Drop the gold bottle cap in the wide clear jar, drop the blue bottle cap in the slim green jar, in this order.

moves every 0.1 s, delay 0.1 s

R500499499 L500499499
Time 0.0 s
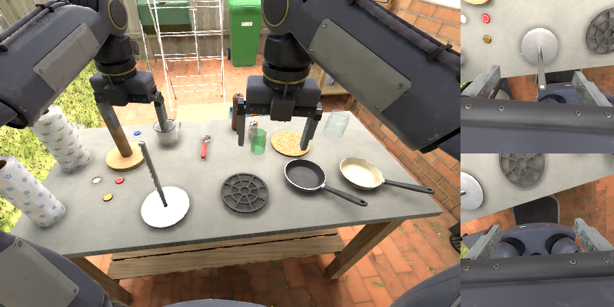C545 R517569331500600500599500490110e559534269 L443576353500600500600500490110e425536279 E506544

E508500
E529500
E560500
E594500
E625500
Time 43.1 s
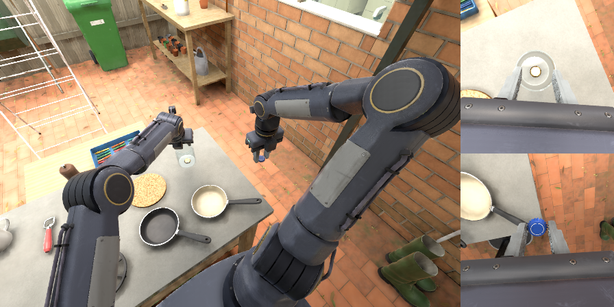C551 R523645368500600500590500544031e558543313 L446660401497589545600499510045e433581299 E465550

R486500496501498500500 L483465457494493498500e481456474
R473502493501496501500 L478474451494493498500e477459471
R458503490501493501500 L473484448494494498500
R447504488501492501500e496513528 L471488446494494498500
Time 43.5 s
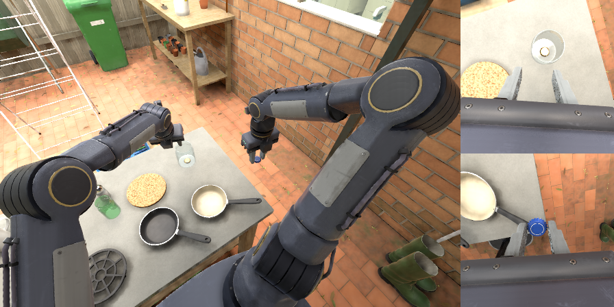C551 R516645367499600501588500548031e558545317 L439647383495592538598497519045e425563287 E465550

R443504488501492501500e492516534 L470492447494494498500
R441505487501492501500e486518536 L470492446495494498500
R442505487501491501500 L470492446495494499500
R443505487501491501500 L471492446494494499500
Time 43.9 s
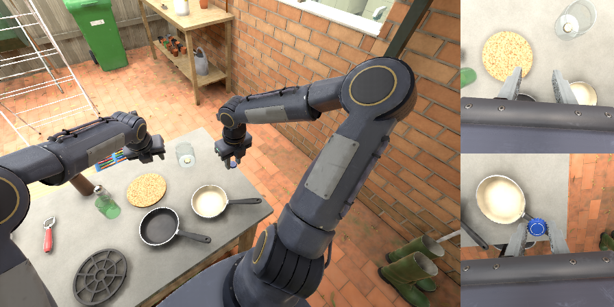C551 R495647363499600501582500557031e554550327 L429644365495595532596496526045e419553276 E465550

R443504488501492502500 L471492447494494498500
R442505487501492502500 L470492447494494498500
R443504487501492501500e461519529 L470492447494494498500
R442504487501491501500e458521526 L471492447494494498500
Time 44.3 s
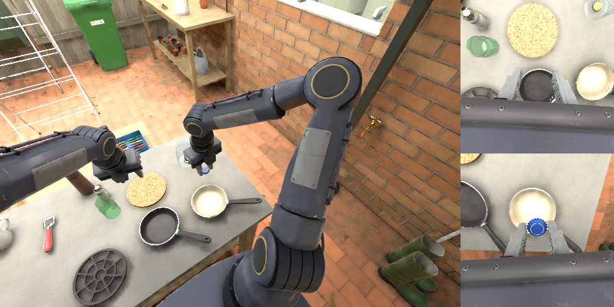C551 R469650358497600502574501567031e538558343 L416640341495597524593496536045e411543257 E465550

R441505488501491501500e454521522 L471491446495494498500
R442505488501492502500e452519516 L471491446495494498500
R443504487502492502500e452518512 L472491447494494498500
R443505487502492502500 L472492448494494498500
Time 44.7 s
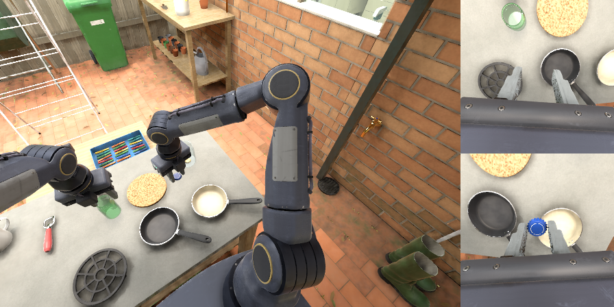C551 R445652353495600503565501576031e519566350 L404637320496599517590496544045e409538240 E465550

R442505488501491501500 L471492447494494498500
R443505488501491501500 L471491447495494499500
R443504488501491502500e450522496 L472491447495494499500
R443505488501492502500e450524492 L472491447494494498500
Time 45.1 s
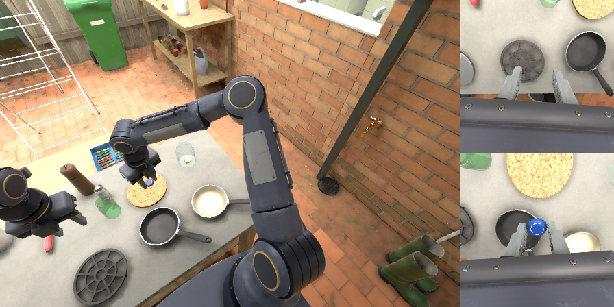C551 R421655348494600504555501583031e497575350 L392633298497600509586498552045e410536224 E465550

R443505488501492502500e450524488 L474492451495494498500
R442505488501492502500e448524482 L476492454495495499500
R444507489502492502500e450525478 L482494465496496499500
R447511490502493501500e451529474 L487496475497497499500
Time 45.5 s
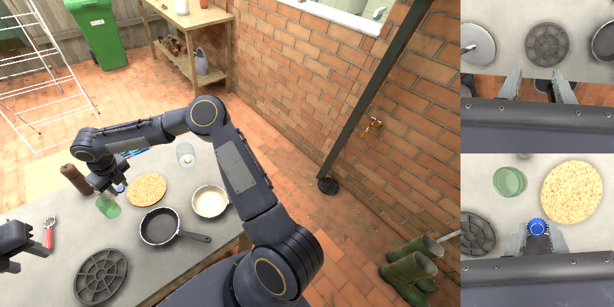C550 R400656344492600503547501588031e482582346 L383631281499600503582499558045e413535216 E465550

R461518493501494501500 L494497488
R477525497500496501500
R490525501
R498519501
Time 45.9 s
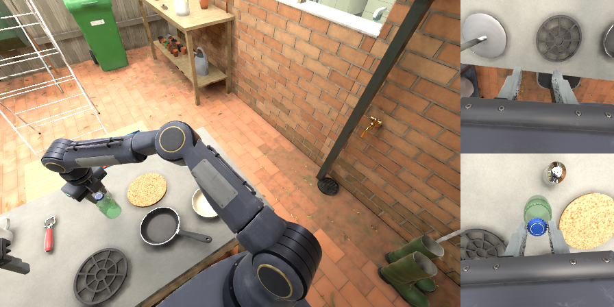C550 R383665341491600504539500592031e465594337 L379630274500600501580499560045e414534213 E465550

R501510500
hold
R501499501501500501500
hold
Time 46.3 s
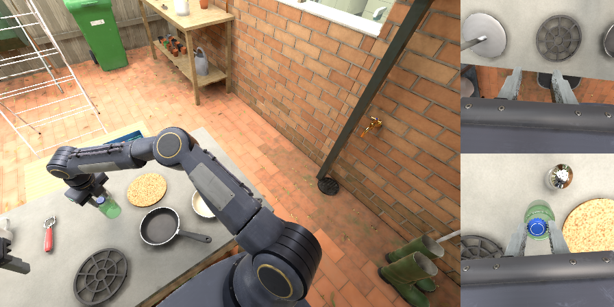C550 R382669341491599504539500592031e465596337 L379630274500600501580500560045e414534213 E465550

R502499500
hold
hold
hold
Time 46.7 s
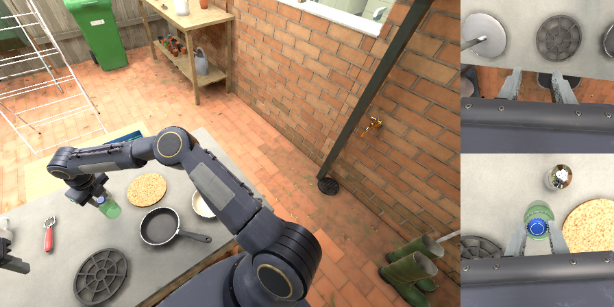C550 R382669341490599505539500592031e465595337 L379630274500600501580500560045e414534213 E465550

hold
R502499500 L502499500
R502499501 L503500501
hold
L502499501
hold
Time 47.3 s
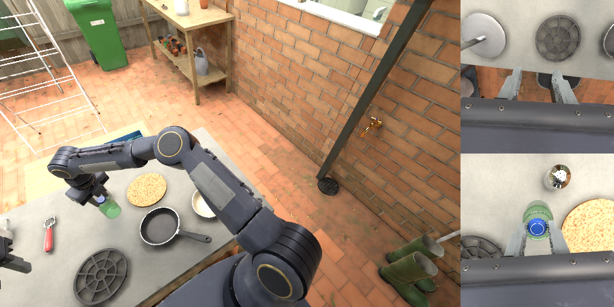C550 R383669341490599505539500592031e466595337 L380630275500600501580500560045e414535214 E465550

R502499500
R502499500500500500514
hold
hold
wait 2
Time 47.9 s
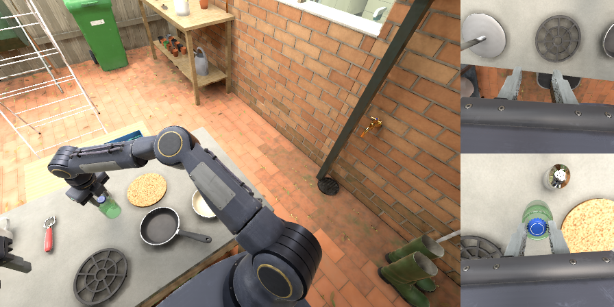C550 R383669341490599505539500592037e466595337 L380630275500600501580500560045e414535214 E465550

hold
R502496499
R505488498
R508477497
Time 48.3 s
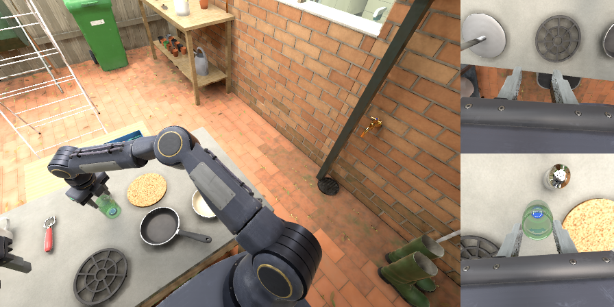C550 R383669341490599505539500592045e466594337 L380630275500600501580500560045e414534214 E465550

R511467497
R512462497
R512463497e512482503
R510469496
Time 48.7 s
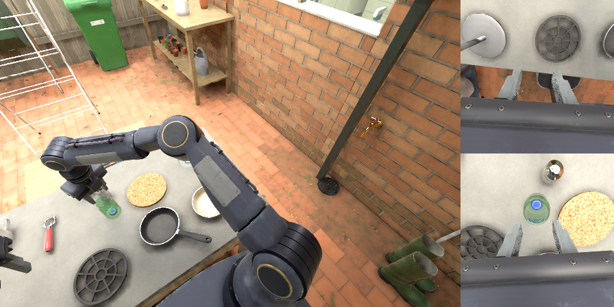C550 R386657340490599505539499592045e470587338 L380630275500600501580500560045e414534214 E465550

R508477497
R505484498
R504492499
hold
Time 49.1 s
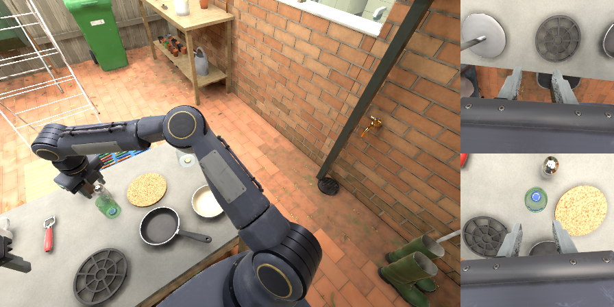C550 R389647339490599505539500592045e473581339 L380629275500600501580500560045e414534214 E465550

hold
hold
hold
hold
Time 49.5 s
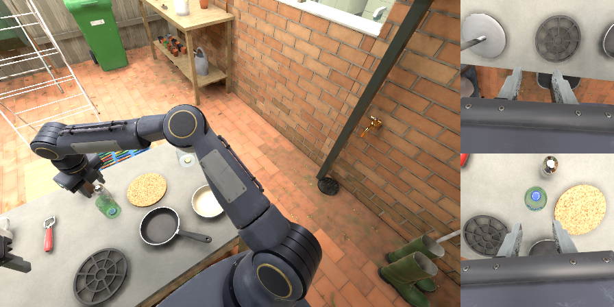C550 R389647339490599505539500592045e473581339 L380629275500600501580500560045e414534214 E465550

hold
hold
hold
hold
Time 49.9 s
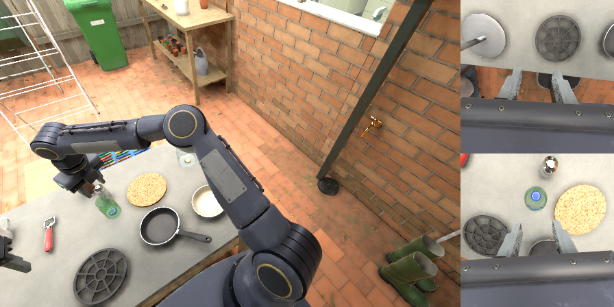C550 R389647339490599505539500592045e473581339 L380629275500600501580500560045e414534214 E465550

done
